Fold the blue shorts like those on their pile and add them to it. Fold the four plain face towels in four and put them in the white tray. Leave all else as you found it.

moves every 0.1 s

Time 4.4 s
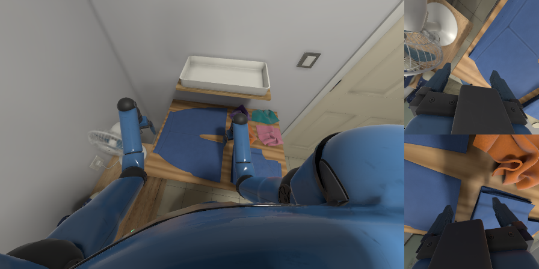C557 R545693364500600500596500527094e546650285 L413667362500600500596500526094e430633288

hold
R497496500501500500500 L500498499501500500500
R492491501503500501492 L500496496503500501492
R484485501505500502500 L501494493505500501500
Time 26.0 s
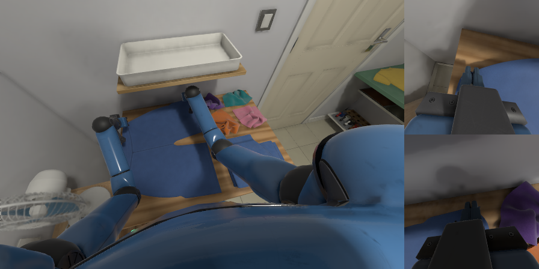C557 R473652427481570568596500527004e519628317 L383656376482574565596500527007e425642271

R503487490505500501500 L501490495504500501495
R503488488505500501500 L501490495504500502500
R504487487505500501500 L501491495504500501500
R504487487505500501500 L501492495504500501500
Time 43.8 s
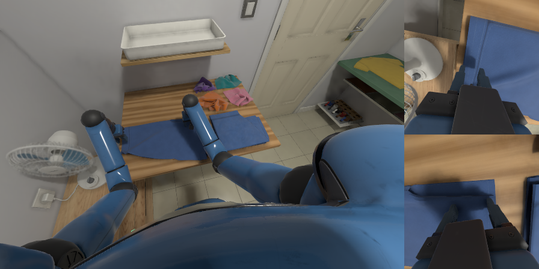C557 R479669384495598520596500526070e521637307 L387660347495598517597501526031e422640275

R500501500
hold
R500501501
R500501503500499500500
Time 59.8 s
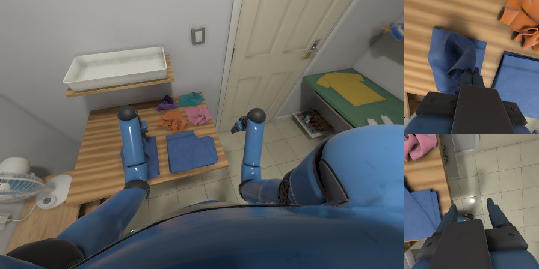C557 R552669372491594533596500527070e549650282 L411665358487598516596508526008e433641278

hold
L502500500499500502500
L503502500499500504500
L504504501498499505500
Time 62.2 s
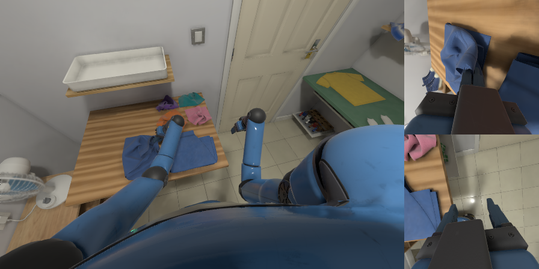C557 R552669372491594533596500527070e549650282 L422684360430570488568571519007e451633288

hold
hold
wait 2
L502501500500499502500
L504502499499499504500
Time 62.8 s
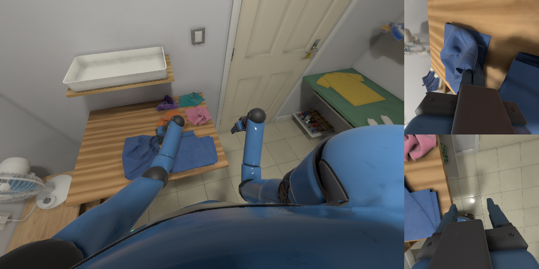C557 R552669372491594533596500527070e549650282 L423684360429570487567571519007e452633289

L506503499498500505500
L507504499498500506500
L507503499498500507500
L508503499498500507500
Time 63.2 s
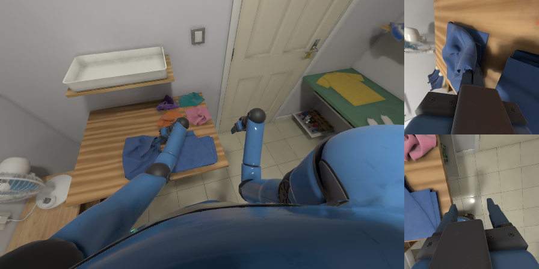C557 R552669372491594533596500526070e549650282 L425686359424563485560578517007e455630292

L507503499499500506500
L505502499499501504508
hold
L501500500500500501500
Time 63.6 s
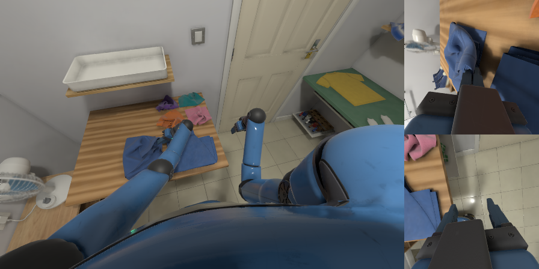C557 R552669372491594533596500527070e549650282 L427687359419557485555582515013e457628294

hold
hold
hold
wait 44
L500499500500500500515
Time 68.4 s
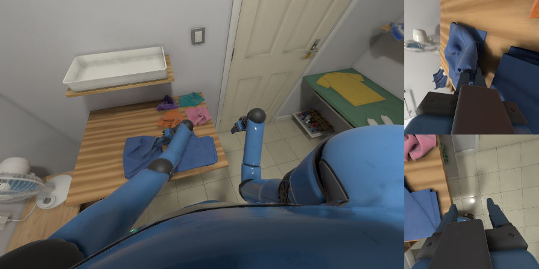C557 R552669372491594533596500527070e549650282 L427687359419557485555582515015e457627295

hold
hold
L500500499
L500500499500500500510
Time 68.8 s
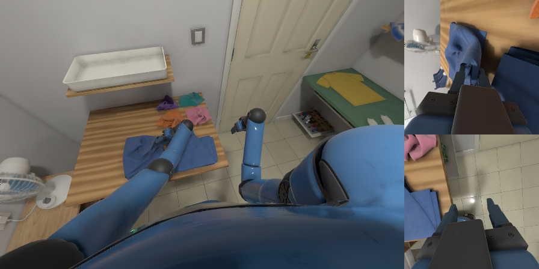C557 R552669372491594533596500527070e549650282 L427687359419557485555582515030e457627294

hold
L501499500
L505497501
L509495502500500500504
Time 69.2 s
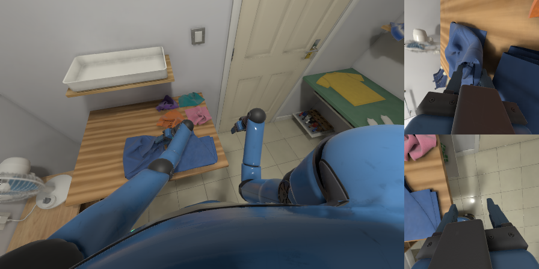C557 R552669372491594533596500527070e549650282 L428686359419557485555582515040e458627295

L514492503
L516490503500500499504
L512489502502500496500
L505489500503501494504
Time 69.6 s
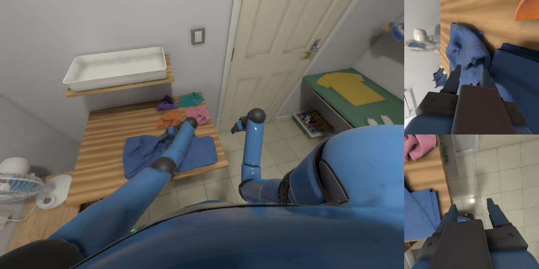C557 R551669372491594533596500527070e549650282 L434682360421559486557580516048e460627295

L501490498504502491500
L500490498505502490504
L499490497506502490500
L500490497506502489505
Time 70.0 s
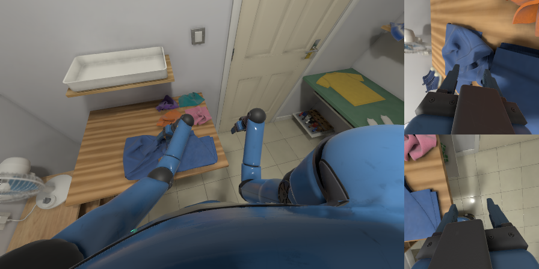C557 R552669372491594533596500527070e549650282 L435678360430571493569570520056e456634286

L500491497505502489500
L498491497505502489504
L498491496505502490500
L498491496506501490505
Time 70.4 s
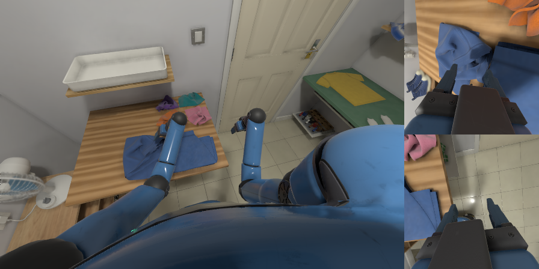C557 R552669372491594533596500527070e549650282 L434674358441581501579557523065e452639280

L497491496506501489500
L496490495505502489505
L494489494506502490500
L491490493506501490505
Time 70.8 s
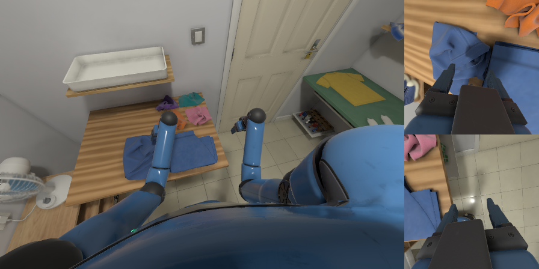C557 R552669372491594533596500527070e549650282 L433669356457590511588539525075e448642275

L485490491506501489500
L480489489507501489505
L476489487507500490500
L472489486506500490504
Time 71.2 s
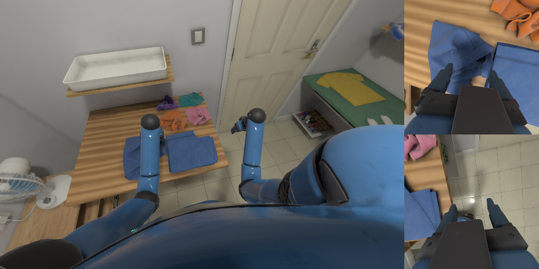C557 R552669372491594533596500527070e549650282 L424665351472594521594522527085e442646268

L471489486506501490500
L471489486506501491503
L474491487505500493500
L478493490504500494500
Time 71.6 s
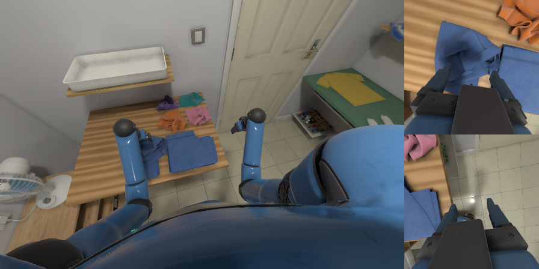C557 R552669372491594533596500527070e549650282 L412660345486594530596506527092e436648262

L484494492503500495500
L489496494502500497500
L494498497
hold
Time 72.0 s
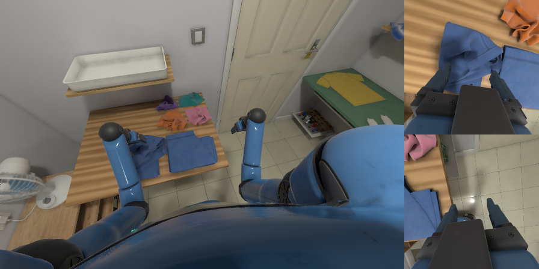C557 R552669372491594533596500527070e549650282 L407658342491594533596500527092e434648260

hold
hold
R500498500 L500498500
R500493500e500494500 L500493500e500494500
R500487500e500486499 L500487499e500486500
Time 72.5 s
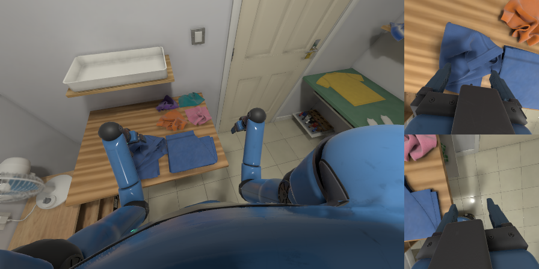C557 R552668372491594533596500527070e549650282 L407658342490594533596500527092e434648261

R500481500e500481500 L500481499e500481500
R500476499e500480502 L500476499e499479502
R500474499e500479502 L500474500e499479503
R500477500e500479501 L500478500e499479502
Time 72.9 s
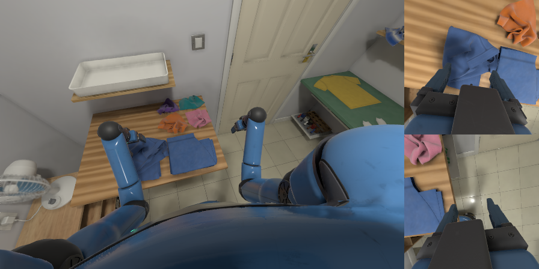C557 R552667372491594533596500527070e549650283 L407657342490594533596500527092e433648261

R500480500e500480500 L500480500e500480500
R500481500e500480500 L500480500e500480500
R500480500e500480500 L500480500e500480500
R500480500e500480500 L500480500e500480500
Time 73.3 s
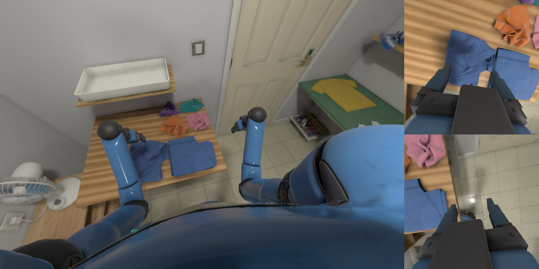C557 R552667372491594533596500527070e549649283 L407657342490594533596500527092e433647261

R500481500e500480500 L500481500e500480500
R500481500e500480500 L500480500e500480500
R500479500e500480500 L500479500e500480500
R500480500e500480500 L500480500e500480500
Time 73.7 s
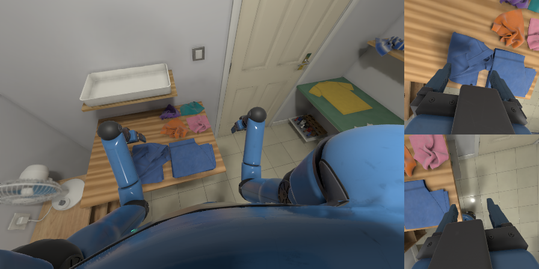C557 R552667372491594533596500527070e549650283 L407657342490594533596500527092e433648261

R500482500e500480499 L500482499e500480499
R500486499e500480497 L500486499e501481497
R500492499e500487497 L500492500e501487497
hold
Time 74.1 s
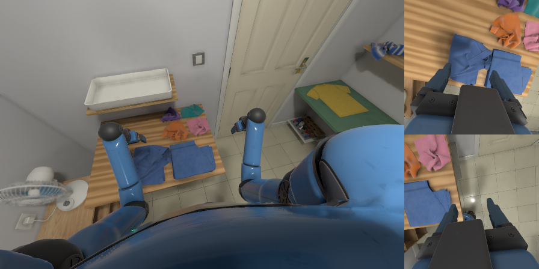C557 R552669372491594533596500527070e549650282 L407659342490594533596500527092e434648260

R500499500
hold
hold
hold
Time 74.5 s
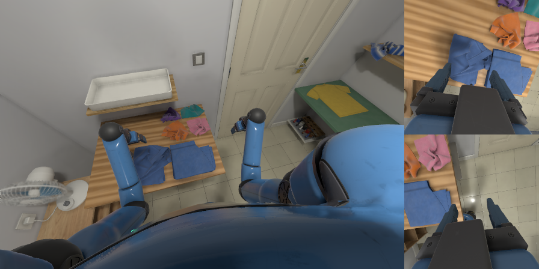C557 R552669372491594533596500527070e549650282 L407659342490594533596500527092e434648260

B501502500
B504509501
B507519503
B511529504
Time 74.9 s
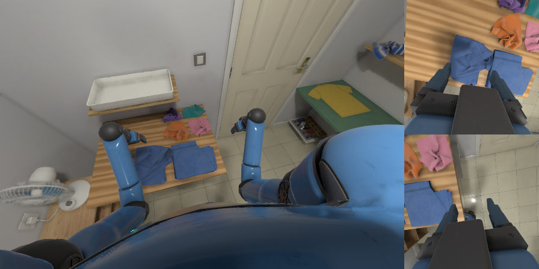C557 R551669372490594533596501527070e547650282 L406658342490594533596501527092e431648261

B515538505
B518545506
B520551507
B521556508
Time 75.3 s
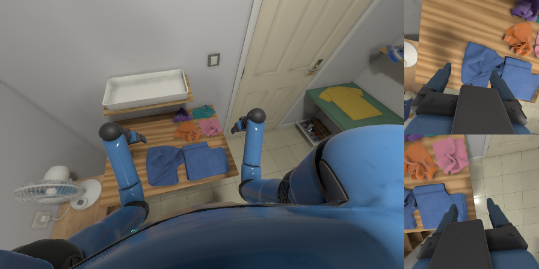C557 R552669372491594533596500527070e549650282 L407659342490594533596500527092e434648260

B523560508
B523561508
B523561509
B523560509
